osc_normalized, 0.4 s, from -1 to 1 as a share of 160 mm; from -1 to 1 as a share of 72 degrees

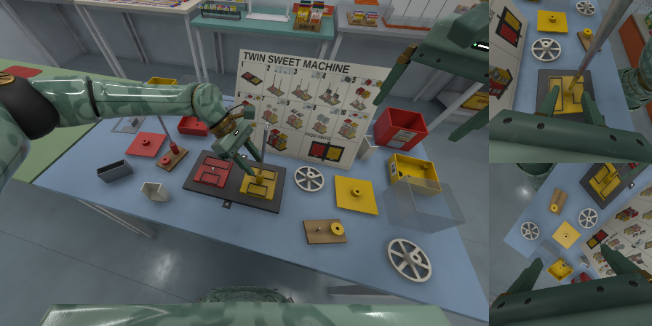R 420 -289 303, -1 1 -100, 75 67 0, 110. L 464 -27 94, -33 -59 -74, -87 49 1, 42. Base. Head 0 54. Camera 177 -1 495, 59 0 -81, 0 -100 0

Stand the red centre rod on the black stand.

[0.000, 0.000, 0.000, 0.000, 0.000, 0.000, -1.00, 0.216, 0.435, 0.354, 0.160, -0.028, 0.496, 0.36, 0.000, 0.000, 0.000, 0.000, 0.000]
